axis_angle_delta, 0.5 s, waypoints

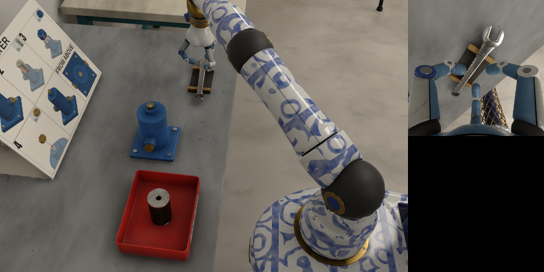R 414 -534 56, -2 -1 -100, -100 -8 2, 40, tips 0 -28 133, 24 14 133, -24 14 133. Base. Camera 281 442 861, 8 -64 -76, -99 -13 0

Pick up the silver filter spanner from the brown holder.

position: -0.3 1.6 -2.3; rotation: -0.07 0.99 -0.15 3.4; gripper: 3.9; index: 0.0 0.0 0.0; middle: 0.0 0.0 0.0
base: 0.0 0.0 0.0
